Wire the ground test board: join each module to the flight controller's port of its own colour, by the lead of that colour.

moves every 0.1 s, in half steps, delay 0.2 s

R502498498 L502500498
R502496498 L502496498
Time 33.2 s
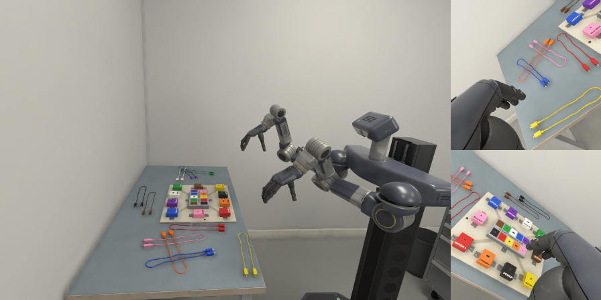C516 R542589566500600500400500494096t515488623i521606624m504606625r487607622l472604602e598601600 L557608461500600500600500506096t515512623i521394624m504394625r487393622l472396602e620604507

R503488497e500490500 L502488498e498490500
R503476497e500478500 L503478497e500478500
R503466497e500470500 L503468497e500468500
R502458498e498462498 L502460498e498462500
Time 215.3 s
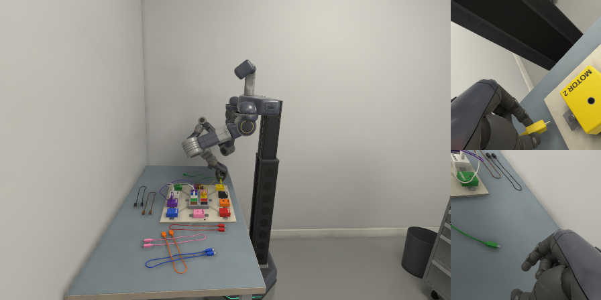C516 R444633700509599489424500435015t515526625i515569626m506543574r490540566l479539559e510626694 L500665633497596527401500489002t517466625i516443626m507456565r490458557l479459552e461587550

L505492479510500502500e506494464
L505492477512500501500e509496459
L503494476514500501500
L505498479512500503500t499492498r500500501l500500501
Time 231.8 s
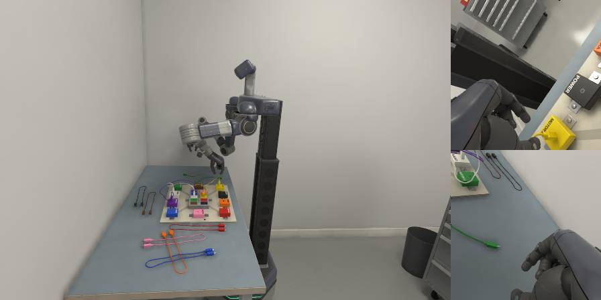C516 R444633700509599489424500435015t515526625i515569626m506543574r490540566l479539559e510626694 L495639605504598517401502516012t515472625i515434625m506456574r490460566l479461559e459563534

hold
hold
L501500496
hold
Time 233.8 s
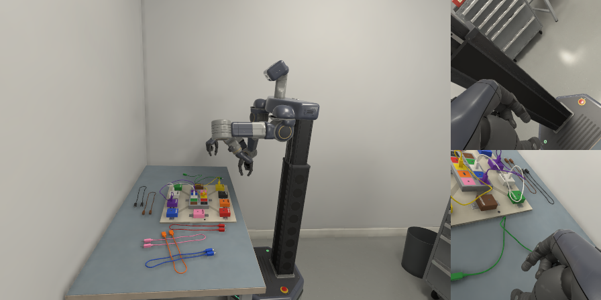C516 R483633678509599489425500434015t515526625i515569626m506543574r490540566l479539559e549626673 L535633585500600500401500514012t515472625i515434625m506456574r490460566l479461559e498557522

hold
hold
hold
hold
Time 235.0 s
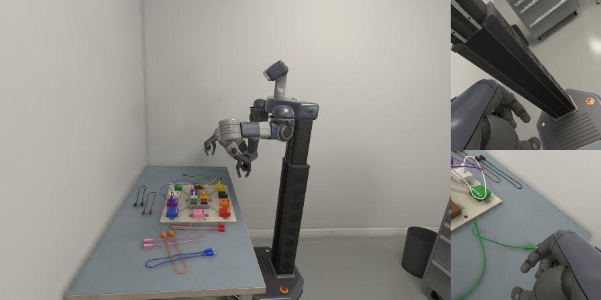C516 R477632676506598482404500471011t515529625i516566626m506543574r490541566l479539559e551629666 L531631571500600498404500473012t515472625i515434625m506456574r490460566l479461559e510552498

R474508486494560501500 L480500434498442498500e595484431
R474510486493560503500 L478502434498442500500e599486440
R474510486493562503500 L478500432497440497500e602486449
R474510486493562503500 L478500432497440497500e597486462
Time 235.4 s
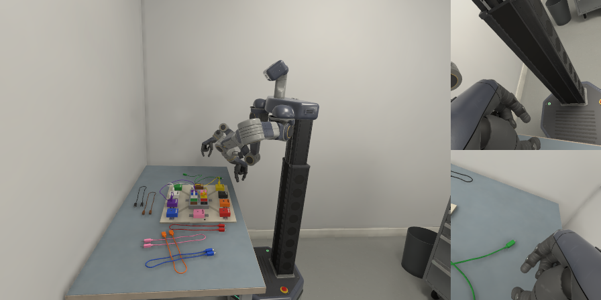C516 R470634673496597475402500518011t515528624i516566626m506543574r490541566l479539559e555631657 L526631556503600497426500433012t515472625i515434625m506456574r490460566l479461559e530548479

R474512486495562505500 L478502432498440498500i501501500e592488473
R474516488495562505500 L478502434498440498500e586486480
R474516488495562505500 L480502434498442498500i500501500
R474516486494562507500 L478502434498442498500
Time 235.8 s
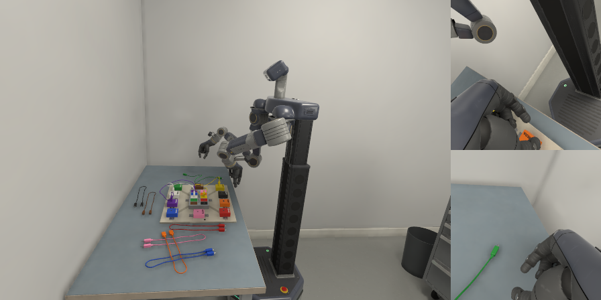C516 R464637669481595476421500561011t515528624i516566626m506543574r490541566l479539559e558632651 L521631541506600498465500407012t515472625i515434625m506456574r490460566l479461559e552545470

R474518486496562507500 L478502434498440498500e570494497
R474520486496562507500 L480502432500440498500e565490502
R472522486496562507500 L480502432500442498500e556494504
R472522486498564508500 L478502434501442496500e548496505
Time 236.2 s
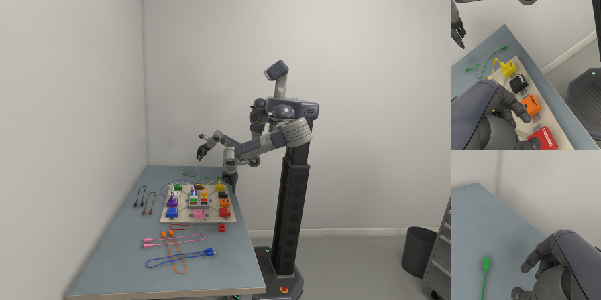C516 R457641666468593485457500590011t515528624i516566626m506543574r490541566l479539559e555631653 L516632525509600501510500401011t515472625i515434625m506456574r490460566l479461559e570544468

R472524486500564508500 L478502434500440498500e539494507
R471528483500562508500 L480502432500440498500
R471534483500560508500 L482502434500442498500
R473540484501558506500 L481502436500444498500
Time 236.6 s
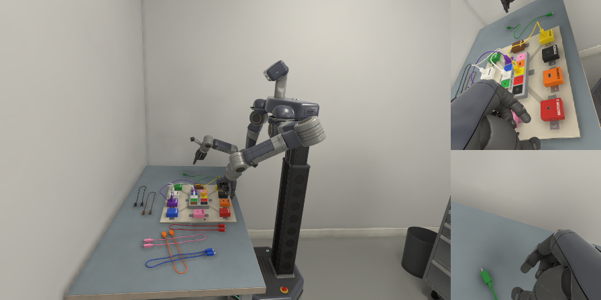C516 R450646663459591502504499600011t515528624i516566626m506543574r490541566l479539559e539628659 L511632510510599506553500415011t515472625i515435625m506456574r490460566l479461559e581542469

R478546489501548506500 L485502448502452498500e515490505
R485548493499534504500 L488500461502464500500
R495532497500516502500 L495498478500480500500
hold
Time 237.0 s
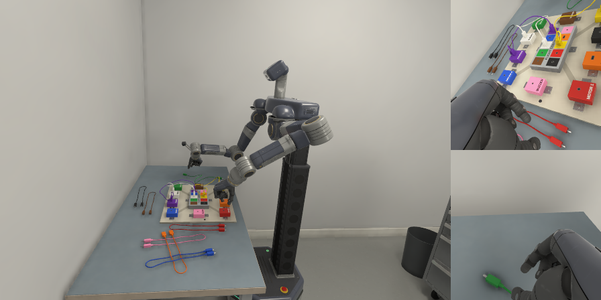C516 R444655660459589521545499589011t515528624i516566626m506543574r490541566l479539559e523622655 L506633496508599512583500445011t515472625i515435625m506456574r490460566l479461559e588541471

hold
R503500505498500500500
R502500502
hold
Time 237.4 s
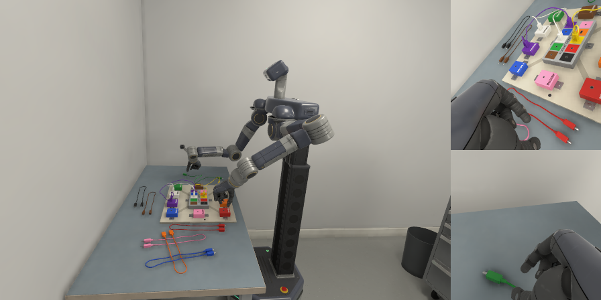C516 R443659659460588524551500586011t515528624i516566626m506543574r490541566l479539559e520621653 L505633493507599513588500453011t515472625i515435625m506456574r490460566l479461559e588541471

R500500502 L501500504
L501500506
hold
hold
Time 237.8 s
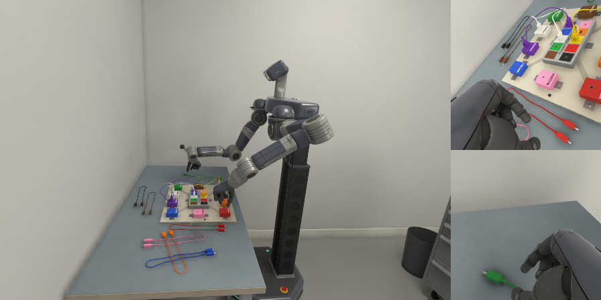C516 R443659660460588524551500586011t515528624i516566626m506543574r490541566l479539559e520621653 L505633493507599513588500452011t515472625i515435625m506456574r490460566l479461559e588541471

hold
R491506512
R479514522500502500500
R474522527
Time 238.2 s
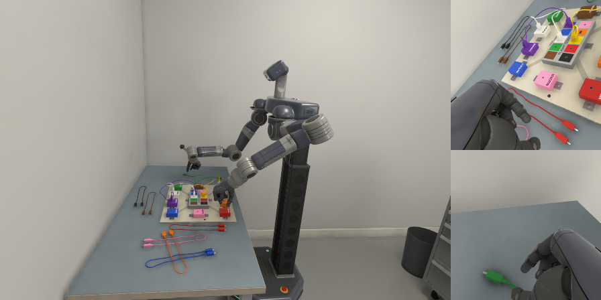C516 R442659660460588524551500586011t515528624i516566626m506543574r490541566l479539559e520621653 L505633494507599513588500452011t515472625i515435625m506456574r490460566l479461559e588541471

R474528525
R479532522500502500500
R484534517
R493530511500502502500
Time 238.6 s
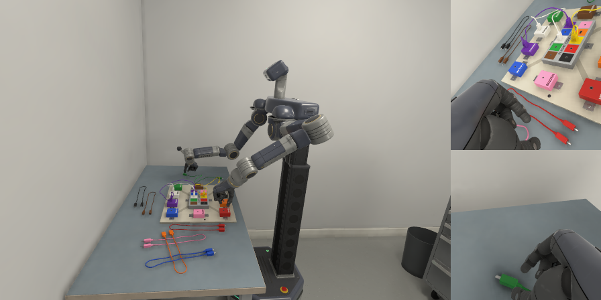C516 R436665665461589525552500585011t515528624i516566626m506543574r490541566l479539559e516619653 L505633494507599513588500452011t515472625i515435625m506456574r490460566l479461559e588541471

R499522504
R500512502
hold
hold
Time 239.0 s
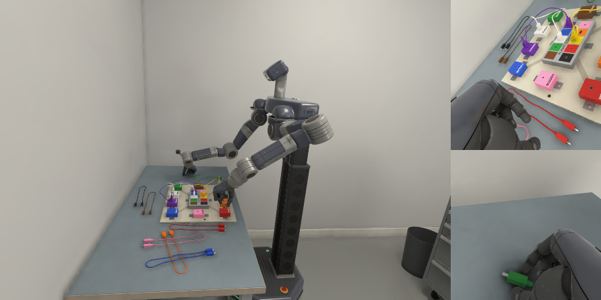C516 R434671667460588525553500585010t515529624i516566626m506543574r490541566l479539559e514617652 L505633494507599513588500452011t515472625i515435625m506456574r490460566l479461559e588541471

hold
Rt500504500i500494500
hold
Rt500505500i500493500
Rt500504500i501492499
Rt500504500i501492499
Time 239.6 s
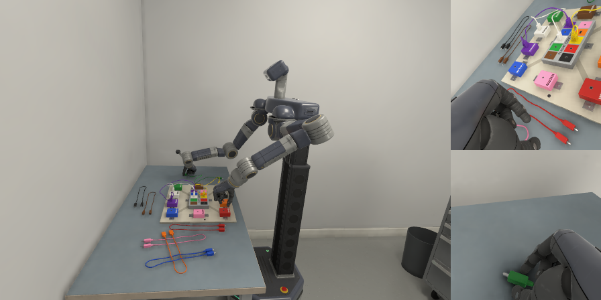C516 R434671667460588525553500584007t515531624i516563626m506543574r490541566l479539559e514617652 L505633494507599513588500452011t515472625i515435625m506456574r490460566l479461559e588541471

Rt499502500i500495499
Rt500504499i501493498r500500499
Rt501509497i502488496m500500497r500500497l500501498
Rt501514495i503484494l501500497
